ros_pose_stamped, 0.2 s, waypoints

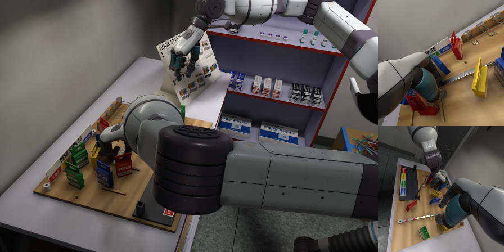R 713 -286 252, 0 0 -100, 57 82 1, 11, tips 21 36 153, 23 81 155, 8 55 92. L 860 -13 33, -1 0 -100, -99 -12 1, 12, tips 22 -35 153, 23 -81 155, 9 -54 93. Base. Camera 482 660 756, 16 -78 -60, -96 -26 8
right_pose: {position: {x: 0.7133, y: -0.2857, z: 0.2523}, orientation: {x: 0.298, y: 0.955, z: 0.003, w: 0.000}}
right_gripper: {position: 0.0109}
right_thumb: {thumb_x: 0.0208, thumb_y: 0.0363, thumb_z: 0.1532}
right_index: {index_x: 0.0230, index_y: 0.0806, index_z: 0.1550}
right_middle: {middle_x: 0.0082, middle_y: 0.0546, middle_z: 0.0924}
left_pose: {position: {x: 0.8596, y: -0.0131, z: 0.0334}, orientation: {x: 0.749, y: -0.662, z: -0.003, w: 0.001}}
left_gripper: {position: 0.0121}
left_thumb: {thumb_x: 0.0216, thumb_y: -0.0350, thumb_z: 0.1530}
left_index: {index_x: 0.0232, index_y: -0.0809, index_z: 0.1552}
left_middle: {middle_x: 0.0088, middle_y: -0.0541, middle_z: 0.0927}
base: {forward: 0.0000, left: 0.0000, turn_left: 0.000}

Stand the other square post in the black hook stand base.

right_pose: {position: {x: 0.7137, y: -0.2860, z: 0.2520}, orientation: {x: 0.298, y: 0.955, z: 0.003, w: 0.000}}
right_gripper: {position: 0.0105}
right_thumb: {thumb_x: 0.0209, thumb_y: 0.0355, thumb_z: 0.1533}
right_index: {index_x: 0.0228, index_y: 0.0804, index_z: 0.1549}
right_middle: {middle_x: 0.0081, middle_y: 0.0544, middle_z: 0.0922}
left_pose: {position: {x: 0.8594, y: -0.0131, z: 0.0324}, orientation: {x: 0.747, y: -0.665, z: -0.003, w: 0.001}}
left_gripper: {position: 0.0064}
left_thumb: {thumb_x: 0.0216, thumb_y: -0.0389, thumb_z: 0.1530}
left_index: {index_x: 0.0242, index_y: -0.0749, index_z: 0.1552}
left_middle: {middle_x: 0.0088, middle_y: -0.0549, middle_z: 0.0926}
base: {forward: -0.0001, left: 0.0001, turn_left: 0.000}
